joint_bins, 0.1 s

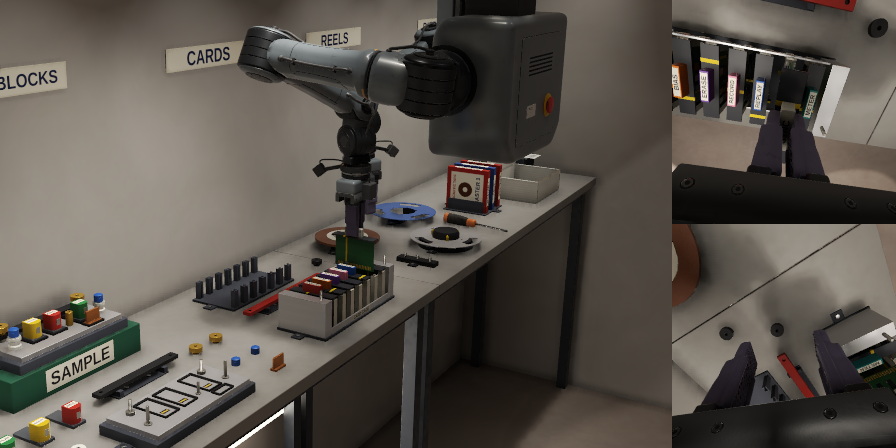R joints 94 36 -111 117 -72 -6 99, 394 -160 1033, 0 0 -100, -94 34 0, 60. L joints 98 7 -115 118 -65 -4 19, 312 11 1028, 0 0 -100, 0 -100 0, 11. Torso joints 560. Base. Camera -680 1759 1626, 49 -82 -28, -86 -52 1

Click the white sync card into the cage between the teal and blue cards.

128 128 128 128 128 128 128 163 127 127 127 127 128 127 129 0 128 128 128 128
